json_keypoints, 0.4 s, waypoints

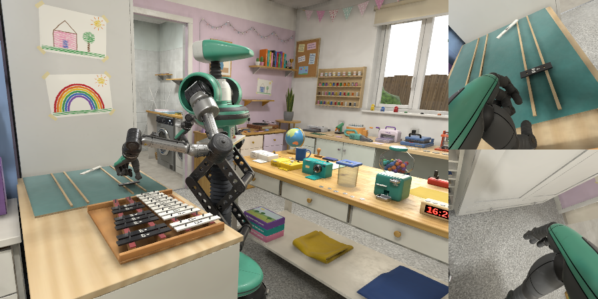R 316 -242 64, -24 -14 -96, 97 1 -24, 96, tips 15 -12 123, 21 106 124, 4 106 125, -13 107 122, -28 104 102. L 200 471 81, -9 -22 -97, -92 40 0, 16, tips 17 -25 106, 17 -69 108, 6 -43 74, -10 -40 66, -21 -39 59. Base. Camera -463 1423 442, 28 -94 -20, -96 -29 3
{"right": {"points": [344.3, -225.0, 179.2, 259.6, -242.7, 77.8, 372.2, -241.3, 49.9], "thumb": [15.0, -12.1, 123.1], "index": [21.1, 105.7, 124.2], "middle": [4.0, 106.3, 125.3], "ring": [-12.5, 106.7, 121.6], "little": [-28.1, 104.4, 102.2]}, "left": {"points": [211.7, 497.6, 197.9, 183.9, 478.5, 81.4, 217.0, 464.1, 81.4], "thumb": [17.1, -25.0, 106.4], "index": [17.1, -68.8, 107.5], "middle": [6.5, -43.3, 74.2], "ring": [-10.1, -40.0, 65.6], "little": [-21.2, -38.9, 59.3]}, "base": [0.0, 0.0, 0.000]}

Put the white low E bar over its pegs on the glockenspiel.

{"right": {"points": [344.3, -224.9, 179.3, 259.6, -242.5, 77.9, 372.2, -241.1, 50.0], "thumb": [14.9, -12.0, 123.1]}, "left": {"points": [338.6, 434.5, 198.4, 313.9, 411.1, 82.0, 348.6, 401.2, 82.2], "index": [17.1, -68.9, 107.5], "middle": [6.5, -43.3, 74.3], "ring": [-10.2, -39.9, 65.6], "little": [-20.9, -39.0, 59.3]}, "base": [-0.2, 0.1, 0.000]}
